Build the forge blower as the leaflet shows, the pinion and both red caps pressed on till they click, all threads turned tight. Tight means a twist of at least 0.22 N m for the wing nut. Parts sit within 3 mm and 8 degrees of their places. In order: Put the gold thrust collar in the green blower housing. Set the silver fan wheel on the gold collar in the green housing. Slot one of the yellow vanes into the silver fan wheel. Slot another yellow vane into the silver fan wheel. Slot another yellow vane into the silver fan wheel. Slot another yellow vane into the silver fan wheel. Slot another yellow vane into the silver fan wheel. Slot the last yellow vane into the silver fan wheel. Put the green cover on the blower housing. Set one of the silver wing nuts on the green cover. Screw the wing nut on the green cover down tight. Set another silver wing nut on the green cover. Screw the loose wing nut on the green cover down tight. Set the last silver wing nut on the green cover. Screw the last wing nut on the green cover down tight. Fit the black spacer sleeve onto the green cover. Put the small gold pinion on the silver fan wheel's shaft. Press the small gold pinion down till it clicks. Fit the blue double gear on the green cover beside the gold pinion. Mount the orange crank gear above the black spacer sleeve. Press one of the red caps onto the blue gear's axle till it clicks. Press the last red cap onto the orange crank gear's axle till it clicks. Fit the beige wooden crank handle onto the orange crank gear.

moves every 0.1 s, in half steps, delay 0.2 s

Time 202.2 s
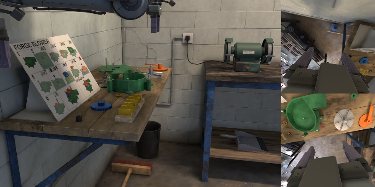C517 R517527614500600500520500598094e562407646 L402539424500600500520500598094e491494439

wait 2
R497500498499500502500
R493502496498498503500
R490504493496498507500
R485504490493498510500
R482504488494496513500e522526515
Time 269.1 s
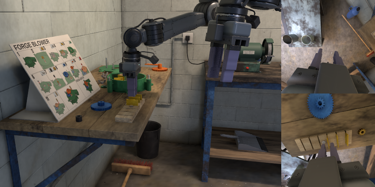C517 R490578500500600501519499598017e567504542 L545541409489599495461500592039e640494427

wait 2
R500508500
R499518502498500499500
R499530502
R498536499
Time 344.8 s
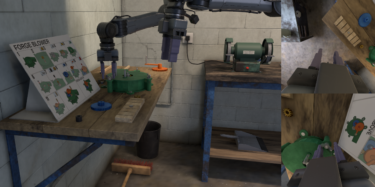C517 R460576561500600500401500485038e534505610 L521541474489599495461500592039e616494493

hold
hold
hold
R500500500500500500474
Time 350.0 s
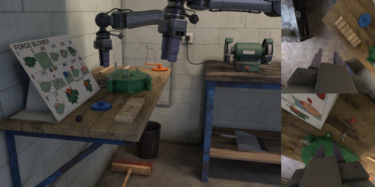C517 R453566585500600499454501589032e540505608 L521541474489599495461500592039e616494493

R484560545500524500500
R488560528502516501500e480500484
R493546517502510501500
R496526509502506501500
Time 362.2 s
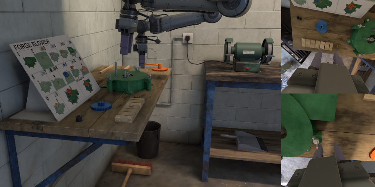C517 R500575619499600500493500600037e589504612 L484541515488599503523500597039e571494475

R424498509
R457498538500498500500
R492500562
R534500560
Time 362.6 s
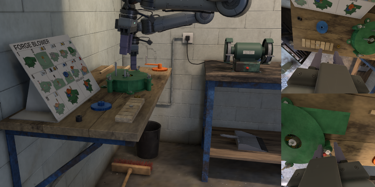C517 R487576614500600500492500600038e576505613 L483540515488599503523500597039e571494475

R576500534500498500500
R583502498
R558502474
R520500456500498500500
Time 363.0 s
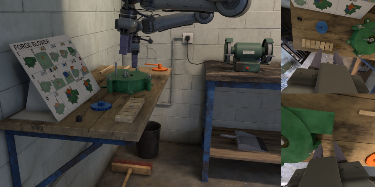C517 R492575624500600500491500600038e581505612 L483540515488599503523500597039e571494475

R498502446
R463502451
R419500469500498500500
R412498505
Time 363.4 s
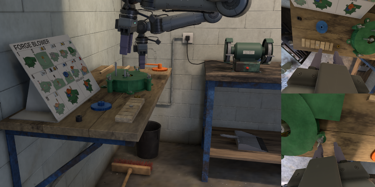C517 R499576617500600500490500599037e588504613 L483541515488599503523500597039e571494475

R444498544
R490500558
R518500551500498500500
R548500533
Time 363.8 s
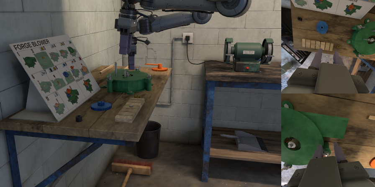C517 R485576617500600500489500599038e574505613 L483540515488599503523500597039e571494475

R578502517
R576502488500498500500
R545502451
R503500439
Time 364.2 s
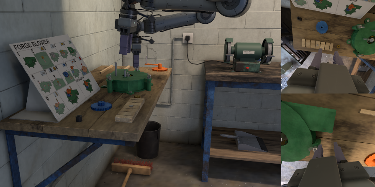C517 R494576624500600500488500599038e583504612 L483540515488599503523500597039e571494475

R477500453501498498500
R450500471
R425500486
R428498514499498502500
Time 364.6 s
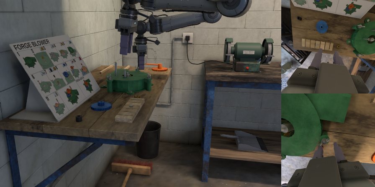C517 R498576615500600501487499599037e586504613 L484541515488599503523500597039e571494475

R458498554
R499500565
R530500545500500500500
R557502519
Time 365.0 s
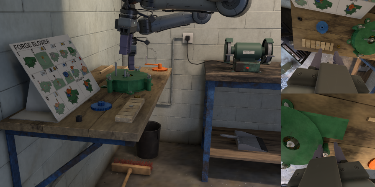C517 R485576618500600500485500599038e574505613 L483540515488599503523500597039e571494475

R576502508500498500500
R567502483
R533502440
R484502434500498500500
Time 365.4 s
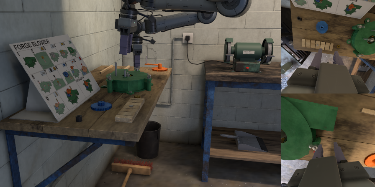C517 R495576624500600500485500599038e584504612 L483540515488599503523500597039e571494475

R444502465
R446496490500498500500
R482488490
R511490491
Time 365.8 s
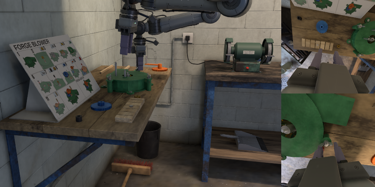C517 R495577614500600500484500599038e583504613 L484541515488599503523500597039e571494475

R512496496
R500498500
hold
R501502498500500500474
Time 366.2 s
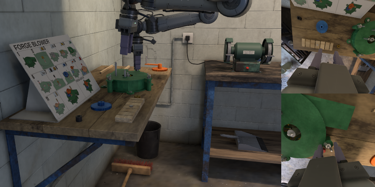C517 R493575613500600500484500599038e582504614 L484541515488599503523500597039e571494475

hold
R500500500
hold
hold
